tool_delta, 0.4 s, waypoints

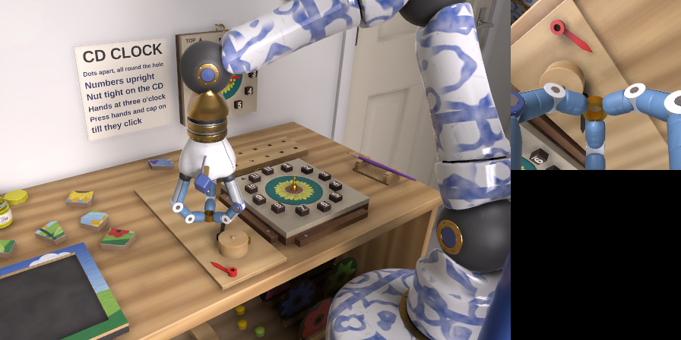R -66 412 616, -1 100 0, -88 0 48, 16, tips 0 -17 132, 14 7 132, -14 7 132. Base. Camera 489, 1 46 89, 100 -3 0

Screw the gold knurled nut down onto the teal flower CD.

R467493483501500436485t500504498i494497496m507497496 B500500500
